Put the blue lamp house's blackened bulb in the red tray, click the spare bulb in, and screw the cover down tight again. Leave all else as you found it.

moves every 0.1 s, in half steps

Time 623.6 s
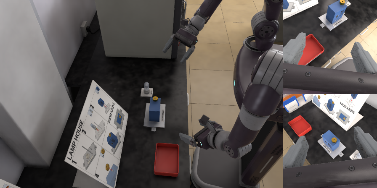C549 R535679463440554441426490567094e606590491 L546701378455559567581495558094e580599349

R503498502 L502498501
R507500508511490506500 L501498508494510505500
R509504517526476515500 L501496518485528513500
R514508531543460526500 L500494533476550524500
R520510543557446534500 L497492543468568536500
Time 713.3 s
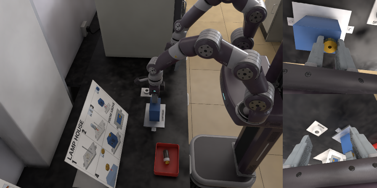C549 R536724497475593472575500434078e597621504 L514737449500600500518500598026e563635427

hold
hold
L504498498498494499512
L504498498500480500500
L504498498500442500500
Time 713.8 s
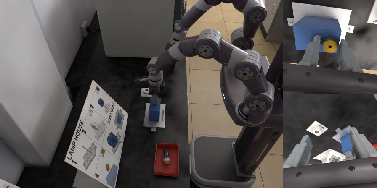C549 R536724497475593472575500434078e597621504 L514737449500600500514500599038e563635427

L501498498500402500500
L500498500500384500500
L500500500500382500500
L503498500499382502500
L504498498499380502500
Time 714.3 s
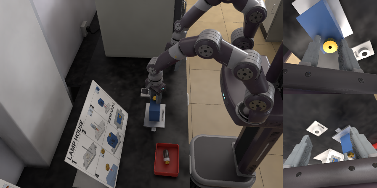C549 R536724497475593472575500434078e597621504 L514737449500600500424500565038e563635427

L503498500500380500500
L501498498500380500500
Re500502500 L501498498500382500500e493496502
L501498498500382500500
L501498498499382502500
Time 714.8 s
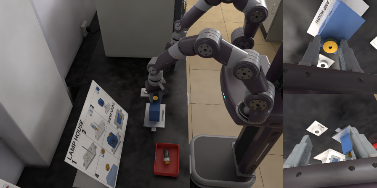C549 R536724497475593472575500434078e597621504 L514737449500600500408500461038e562634428

L503500500499380502500
L503498500500380500500
L501498498502382501500
L501498498502382501500
L503498500500380500500
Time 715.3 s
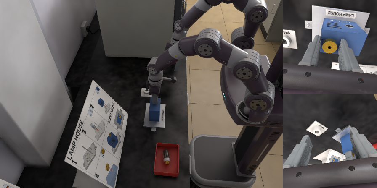C549 R536724497475593472575500434078e597621504 L514737449500600500494500400038e562634428

L503498500500380500500
L501498498499382502500
L501498498499382502500
L503498500502382501500
L503500500502380501500
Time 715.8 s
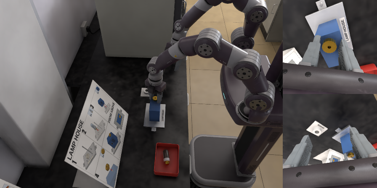C549 R536724497475593472575500434078e597621504 L514737449500600500587500450038e562635428

L501498498500388500462
L501498498500430500500
hold
hold
L504498498500508500500
